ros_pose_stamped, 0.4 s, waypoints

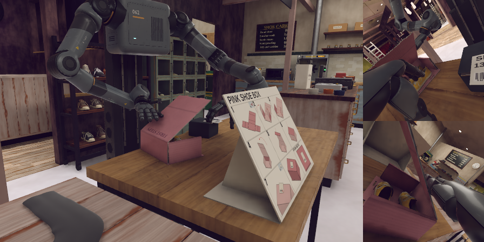R 314 -131 876, 37 -18 -91, 81 -41 41, 28, tips 58 104 74, 33 142 97, 6 153 101, -22 144 97. L 469 130 897, -17 -27 -95, 48 82 -32, 96, tips 17 13 122, 29 -103 124, 6 -107 125, -18 -107 121. Base. Camera 1129 -696 1119, -72 66 -20, 67 74 1
right_pose: {position: {x: 0.3145, y: -0.1305, z: 0.8762}, orientation: {x: 0.832, y: 0.513, z: 0.115, w: 0.178}}
right_gripper: {position: 0.0275}
right_thumb: {thumb_x: 0.0579, thumb_y: 0.1035, thumb_z: 0.0737}
right_index: {index_x: 0.0333, index_y: 0.1422, index_z: 0.0969}
right_middle: {middle_x: 0.0056, middle_y: 0.1528, middle_z: 0.1014}
right_ring: {ring_x: -0.0219, ring_y: 0.1443, ring_z: 0.0969}
left_pose: {position: {x: 0.4693, y: 0.1305, z: 0.8974}, orientation: {x: -0.257, y: -0.953, z: 0.156, w: 0.045}}
left_gripper: {position: 0.0960}
left_thumb: {thumb_x: 0.0170, thumb_y: 0.0126, thumb_z: 0.1220}
left_index: {index_x: 0.0288, index_y: -0.1034, index_z: 0.1244}
left_middle: {middle_x: 0.0056, middle_y: -0.1073, middle_z: 0.1246}
left_ring: {ring_x: -0.0180, ring_y: -0.1069, ring_z: 0.1214}
base: {forward: 0.0000, left: 0.0000, turn_left: 0.000}

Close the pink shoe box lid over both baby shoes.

right_pose: {position: {x: 0.3155, y: -0.1187, z: 0.8537}, orientation: {x: 0.831, y: 0.514, z: 0.114, w: 0.179}}
right_gripper: {position: 0.0277}
right_thumb: {thumb_x: 0.0592, thumb_y: 0.1030, thumb_z: 0.0736}
right_index: {index_x: 0.0335, index_y: 0.1423, index_z: 0.0967}
right_middle: {middle_x: 0.0056, middle_y: 0.1525, middle_z: 0.1012}
right_ring: {ring_x: -0.0220, ring_y: 0.1438, ring_z: 0.0974}
left_pose: {position: {x: 0.4705, y: 0.1340, z: 0.9355}, orientation: {x: -0.267, y: -0.945, z: 0.179, w: 0.056}}
left_gripper: {position: 0.0954}
left_thumb: {thumb_x: 0.0171, thumb_y: 0.0127, thumb_z: 0.1220}
left_index: {index_x: 0.0289, index_y: -0.1060, index_z: 0.1233}
left_middle: {middle_x: 0.0056, middle_y: -0.1072, middle_z: 0.1246}
left_ring: {ring_x: -0.0178, ring_y: -0.1064, ring_z: 0.1213}
